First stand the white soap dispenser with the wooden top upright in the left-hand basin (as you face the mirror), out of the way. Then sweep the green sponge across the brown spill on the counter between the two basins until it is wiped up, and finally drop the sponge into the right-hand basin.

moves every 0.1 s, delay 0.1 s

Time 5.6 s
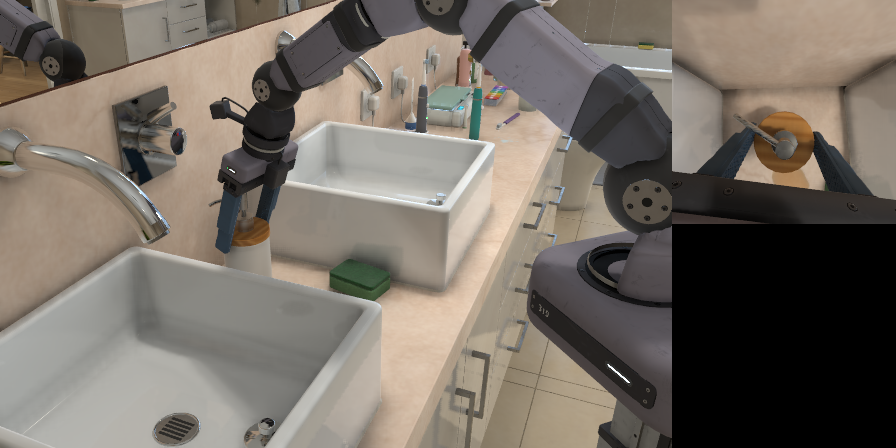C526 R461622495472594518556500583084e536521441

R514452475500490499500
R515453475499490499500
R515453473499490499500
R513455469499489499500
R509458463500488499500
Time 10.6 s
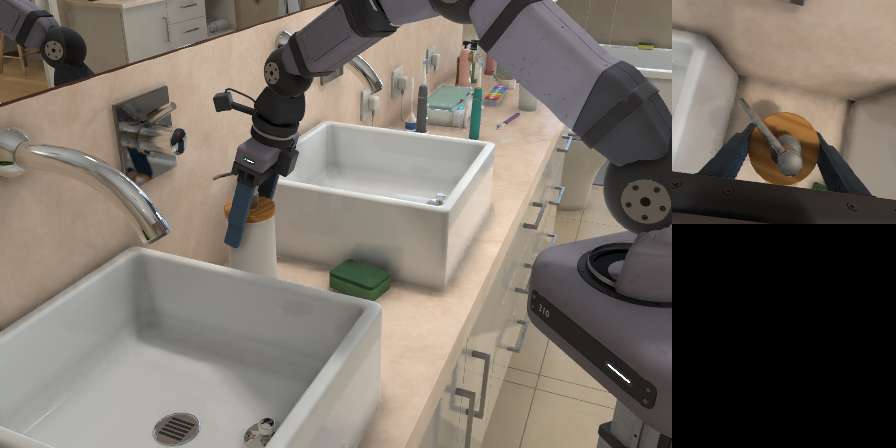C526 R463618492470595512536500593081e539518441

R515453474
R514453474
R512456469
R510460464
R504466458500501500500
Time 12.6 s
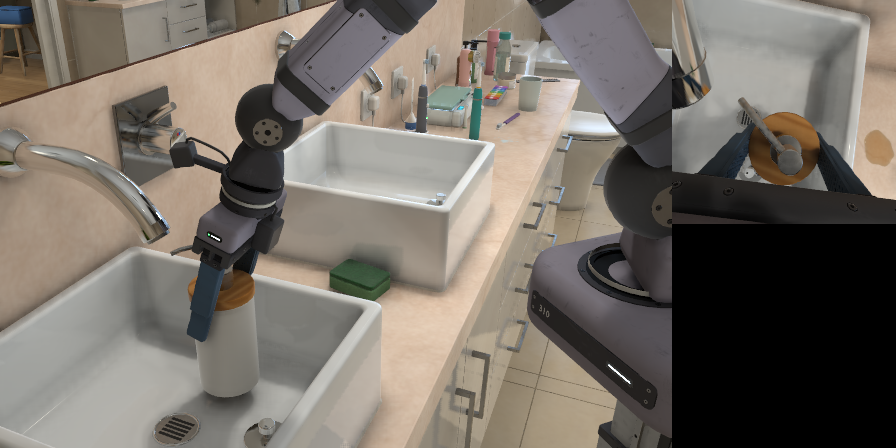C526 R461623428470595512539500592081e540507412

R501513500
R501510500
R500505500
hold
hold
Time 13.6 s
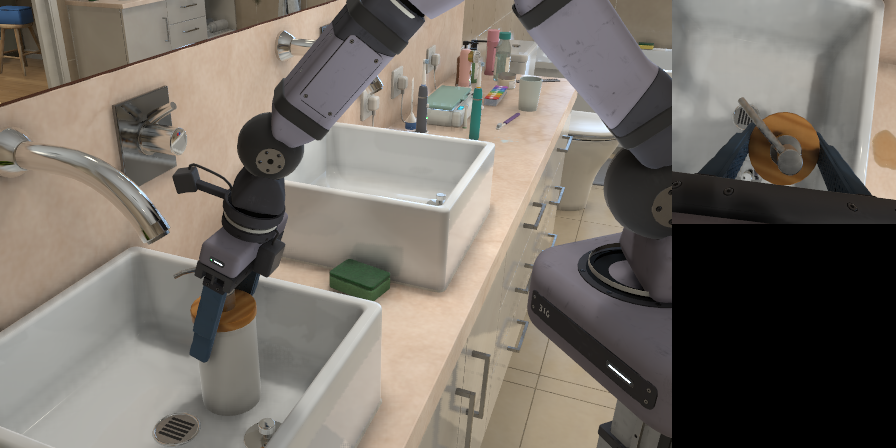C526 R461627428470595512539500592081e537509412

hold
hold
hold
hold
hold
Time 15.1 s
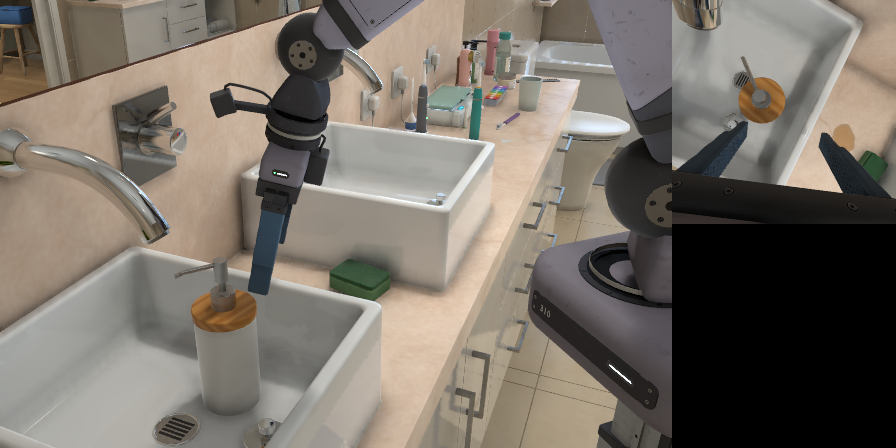C526 R479605441479598507506494600108e557498415

R523501550502485494500
R523501550502486493500
R522501551503486493500
R522501551503485494500
R523503550502485494500
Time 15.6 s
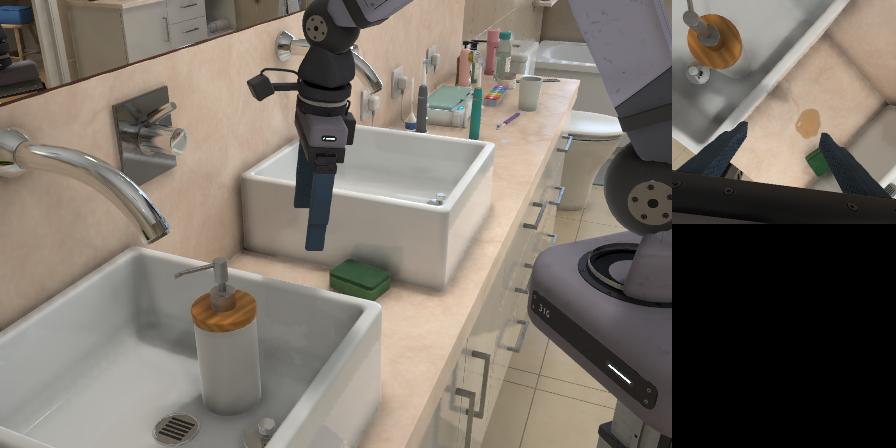C526 R490606466488599506480492598108e556500423

R523507549502485493503
R520516545503484493500
R517525540503483493500
R515533533503483493500
R513539528503483493505
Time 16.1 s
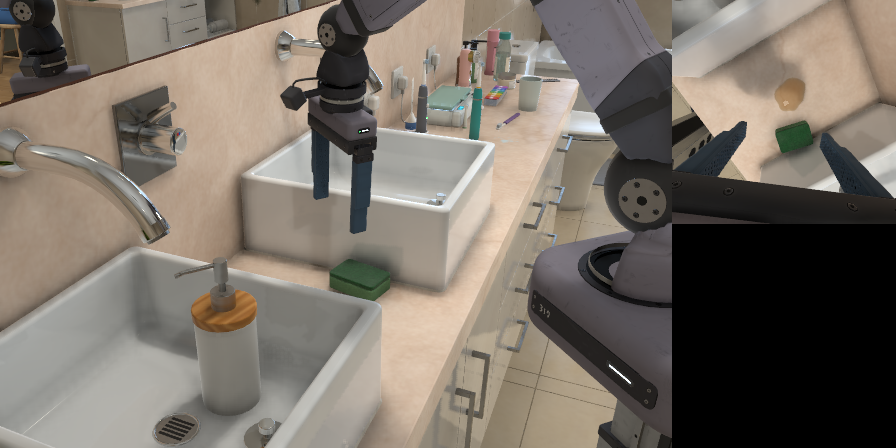C526 R502616491499600507448493585111e550509439

R512542525503483493500
R511542524502483493503
R510541524502483494500
R510539523503484494500
R508530517502488495500
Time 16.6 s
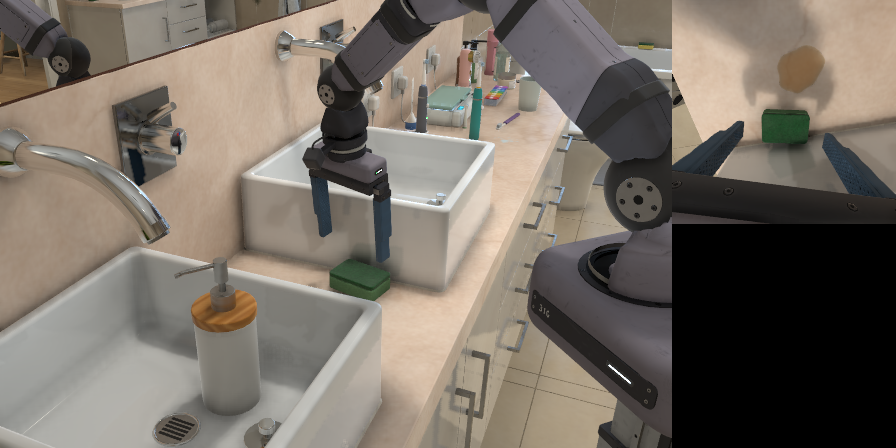C526 R508639505509599512424499565119e543523451

R505519511502493497500
R502509505501497499500
hold
R500500500
hold
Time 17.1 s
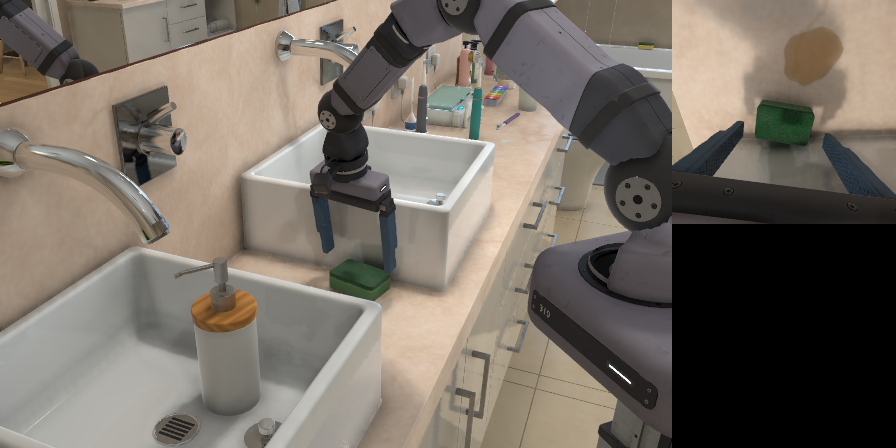C526 R509644507511599514420500559119e541526453

R500501500
R500505500500497500500
R501511500500495500495
R502519501500493500500
R501524501500491500500
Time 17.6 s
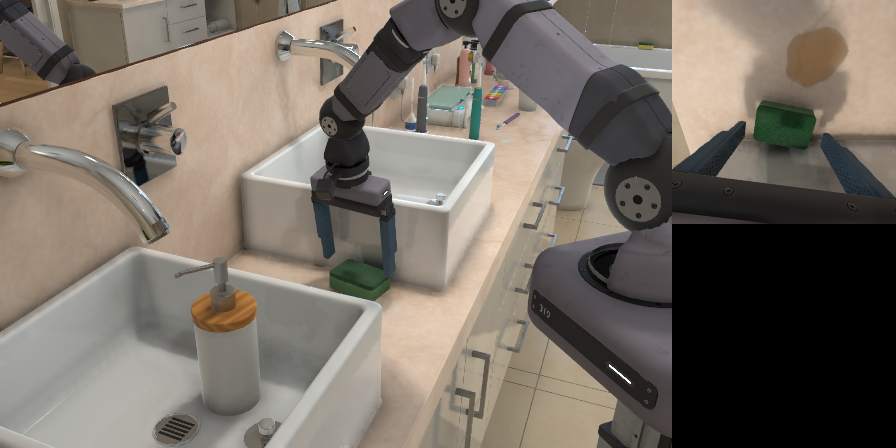C526 R509648508510598514416500554114e540529455

R501523500500494500500
R500517500
R500509500
hold
hold
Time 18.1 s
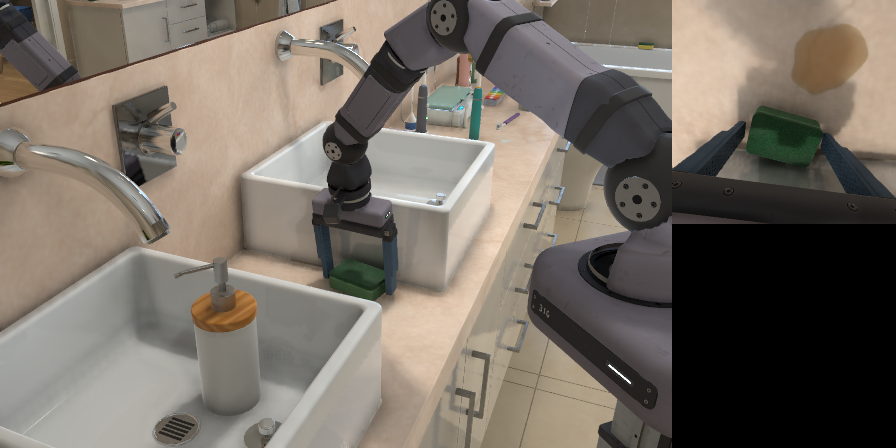C526 R510656508509598515413500550114e539533456

R500500500500499500460
R500500500500499500460
R500500500500500500473
hold
hold
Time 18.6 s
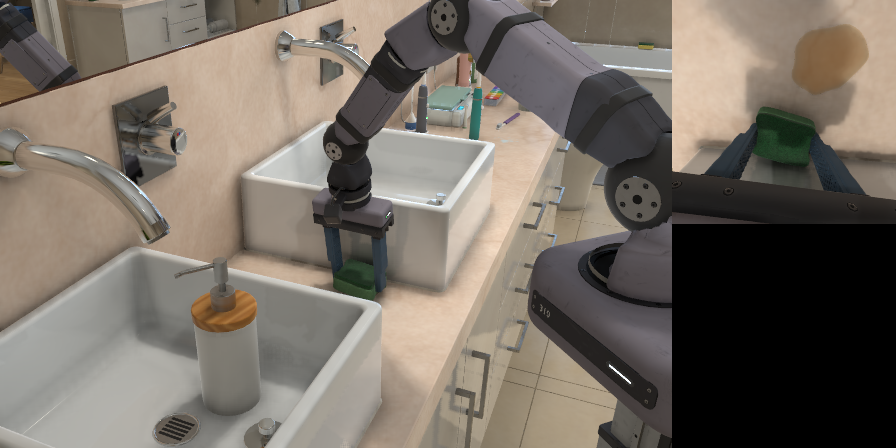C526 R510656508509598515413500549072e539533456

hold
hold
hold
R498496495
R496492488
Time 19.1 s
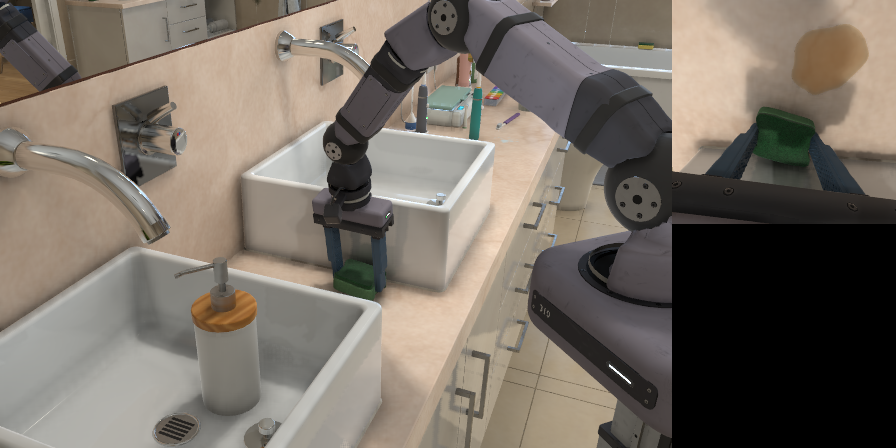C526 R509655507509598515413500549072e539532456

R491490475
R487491463
R485495455
R484500454
R485505459
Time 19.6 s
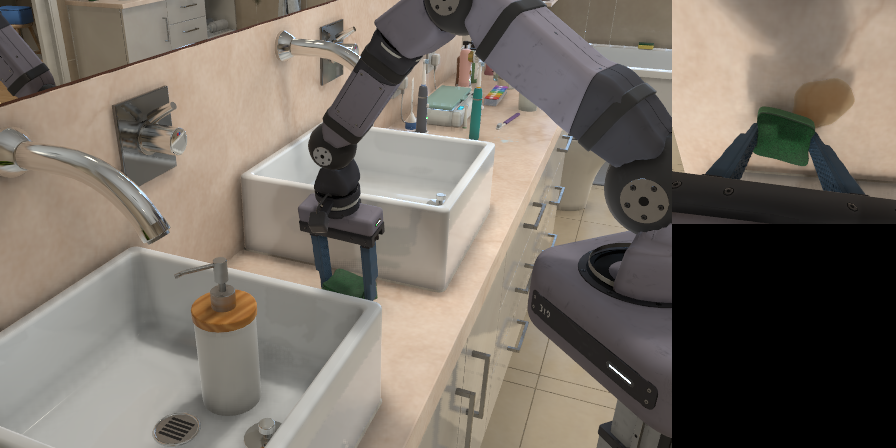C526 R503652488509598515413500549072e535525445

R488509466
R492511476
R496510486
R499506494
hold
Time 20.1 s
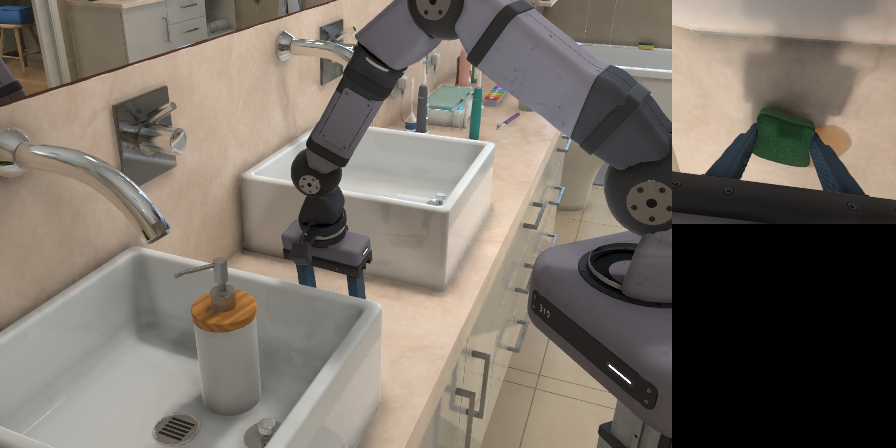C526 R499656477509598515413500549072e531526441

hold
R493502504
R485502509
R475502515
R468502519
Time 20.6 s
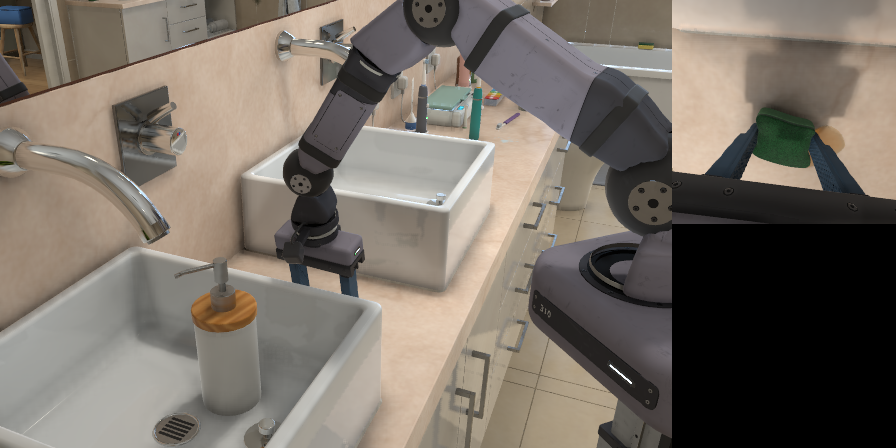C526 R493657480509598515413501549072e529530442

R465502520
R466502521
R471502523
R479502526
R496502529
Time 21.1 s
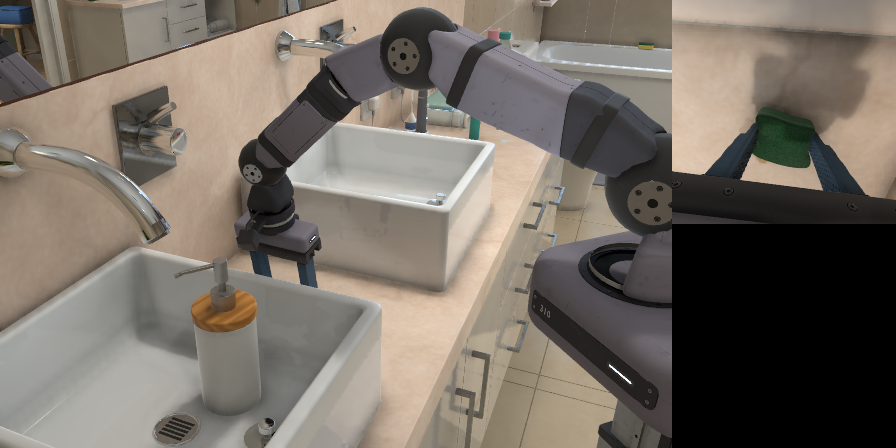C526 R478657490510599514413501549072e523543446

R512502529
R524502516
R531501499
R535501487
R535501482
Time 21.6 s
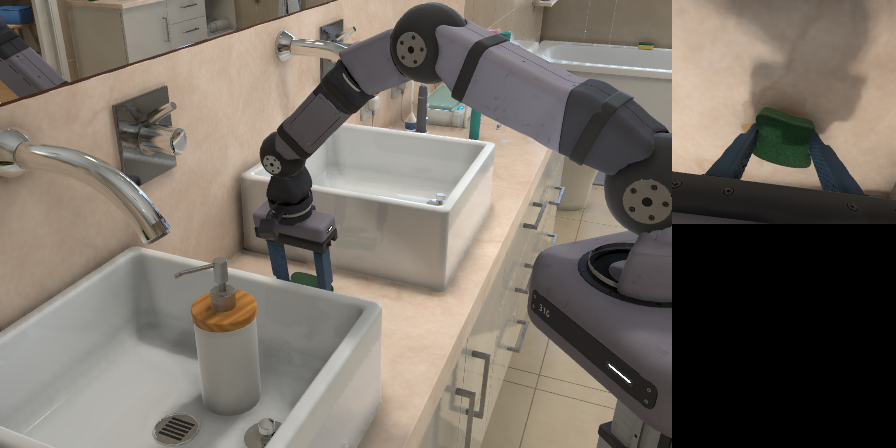C526 R488657496508599515413500549072e528540449

R533500482
R529496484
R520482491500501500500
R511466500500502500500
R507454508500503499500
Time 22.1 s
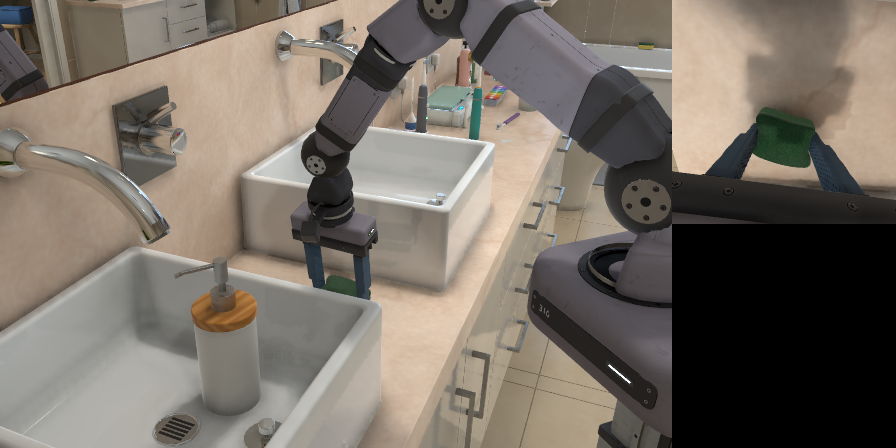C526 R502649489508598516413499550072e536523445

R506449512499504499500
R506448514499505500500
R506448515500505500500
R507449517500506499500
R509452520500507499500
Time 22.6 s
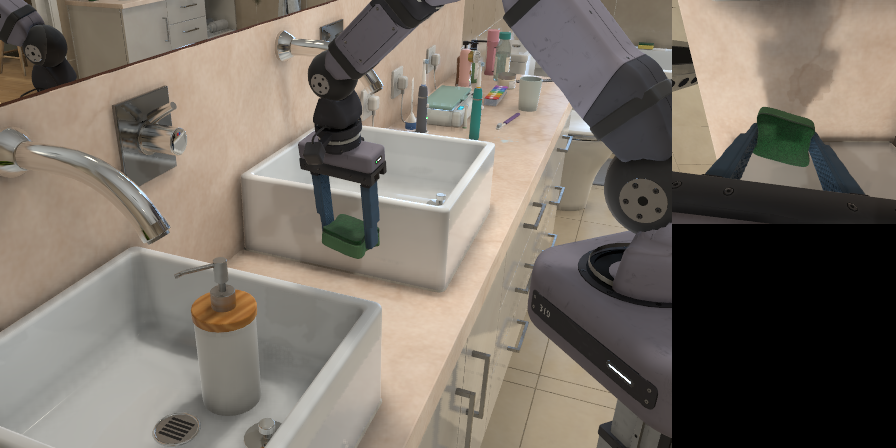C526 R506621496510599514418500558072e546512441

R514461529500511499500
R519472538500515499500
R522485544500517500500
R522495543500516500500
R517500533500512500500
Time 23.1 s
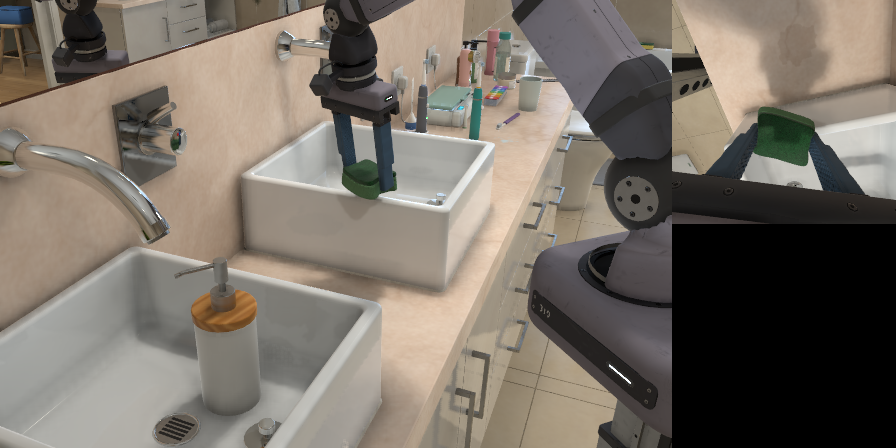C526 R516608516513599510436500577072e550516450

R511501521501508499500
R505500510501505499500
hold
hold
hold
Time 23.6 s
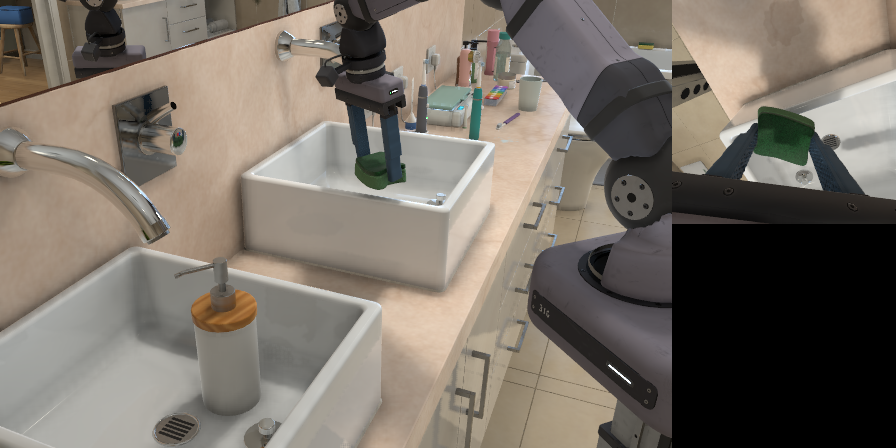C526 R519608521515598510442501582072e550520454

R503500506501501500500
R508500514501503500500
R516500527500506500500
R522503536500509500500
R523515538500509500500
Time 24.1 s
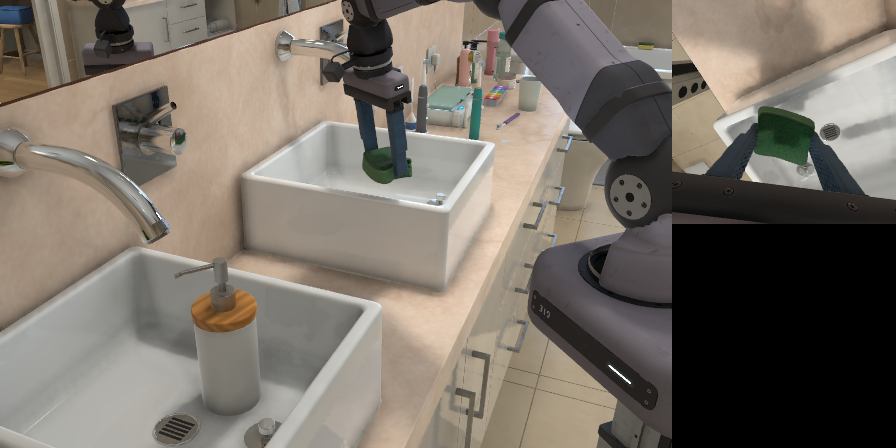C526 R525608532515598509450500586071e551526461

R520528533500508500500
R512540521500505500500
R505548510
R501550502501501500500
R500547500
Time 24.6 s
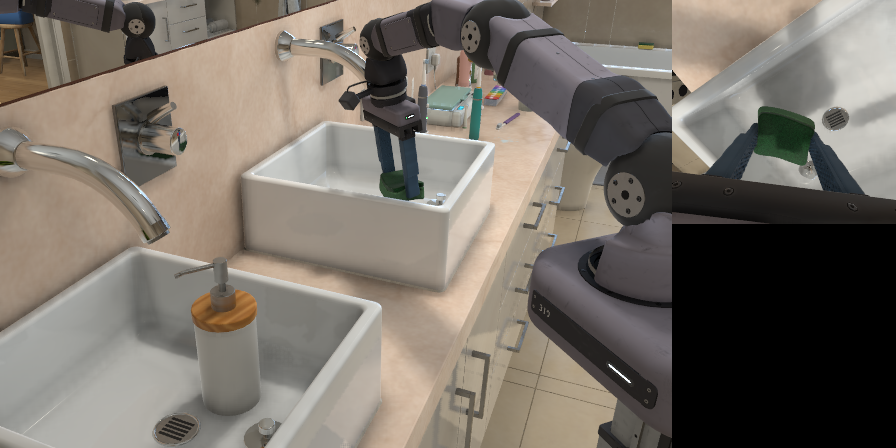C526 R531630542516598507457501590071e552543470

R499535500
R500523500
R500510500
hold
hold
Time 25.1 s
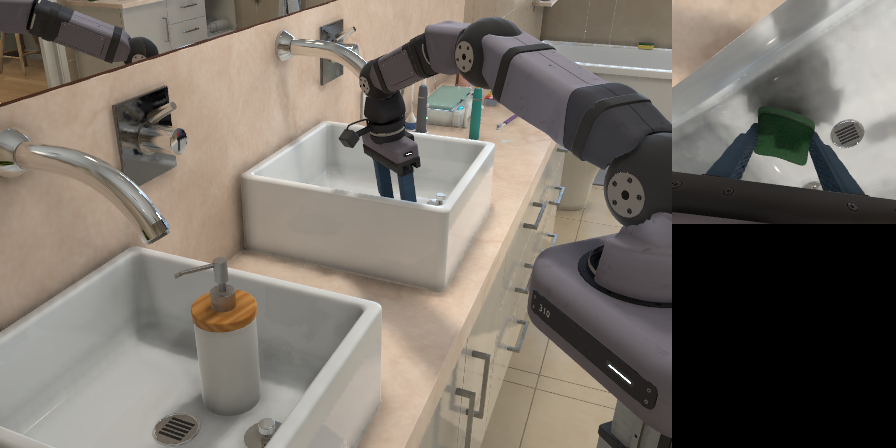C526 R531641542516598507457500590071e551548471

R500500500500500500538
hold
hold
hold
R500499500
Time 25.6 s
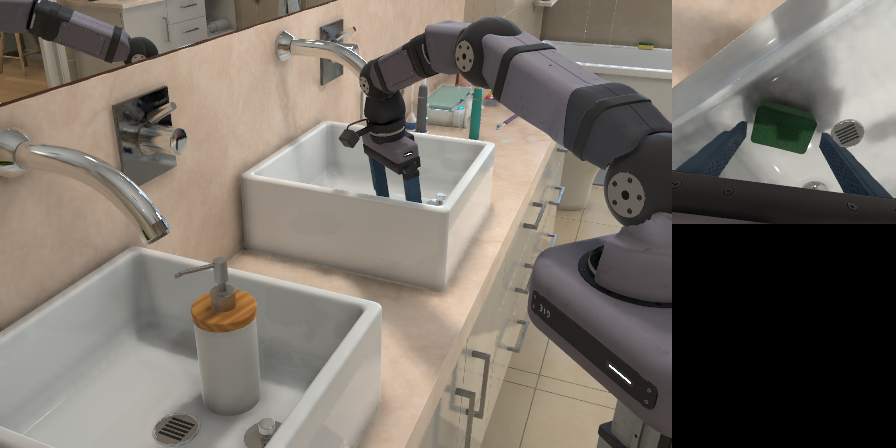C526 R531641542516598507457500590109e551548471

R500494501
R500486500
R500473500
R500462500
R500456499
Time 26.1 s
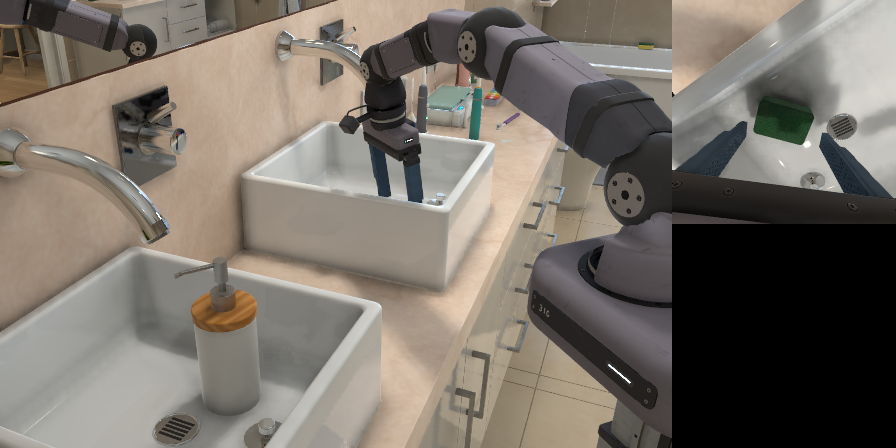C526 R530630542516598508457500590109e552542470

R501454497
R502453494
R504454490
R506458486
R506462484
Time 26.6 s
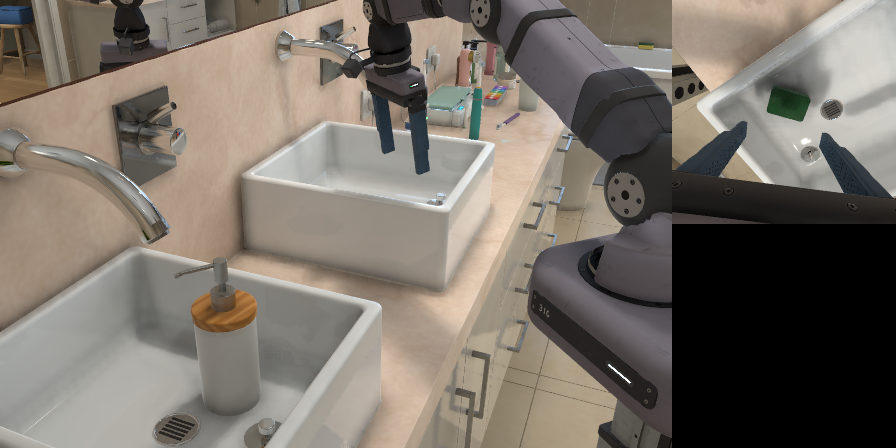C526 R532608539516598508457500590109e554532466

R505472487
R503483492
R501493496
hold
hold
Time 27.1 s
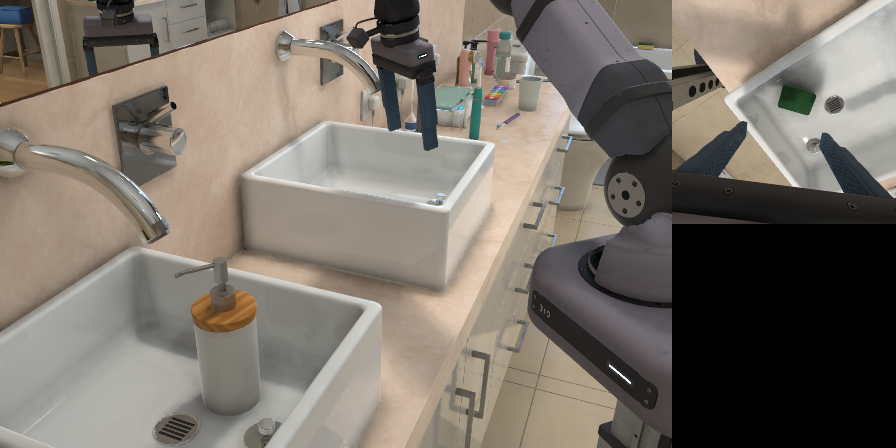C526 R533597534516598508457500590109e556523460

hold
hold
hold
hold
hold
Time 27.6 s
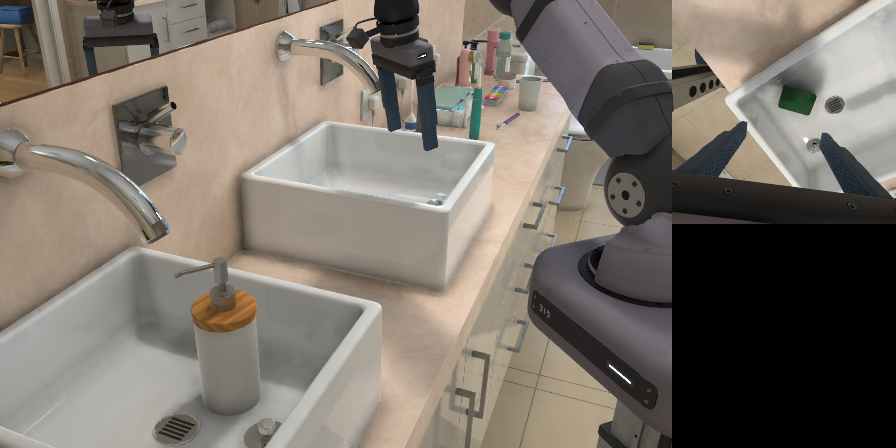C526 R534597534516598507457500590109e556523460

hold
hold
hold
hold
hold
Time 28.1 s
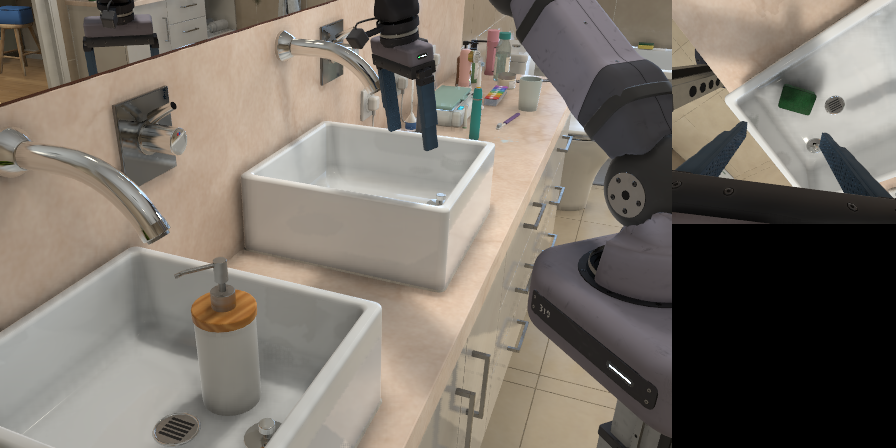C526 R534597534516598507457500590109e556523460

hold
hold
hold
hold
hold
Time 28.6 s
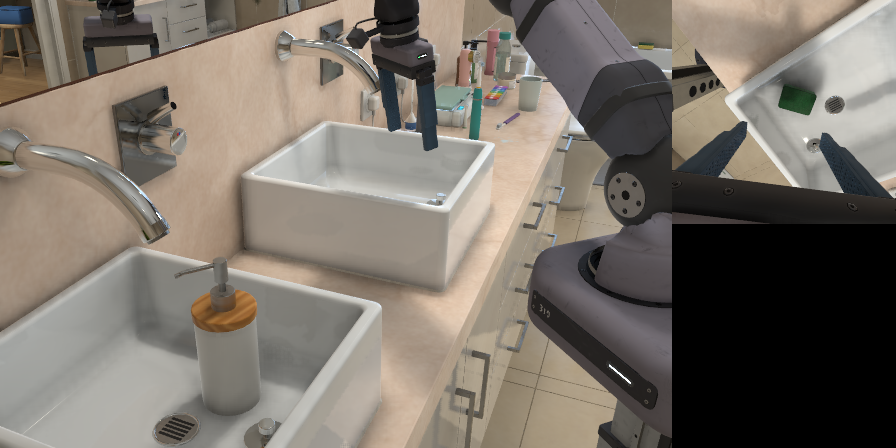C526 R534597534516598507457500590109e556523460

done
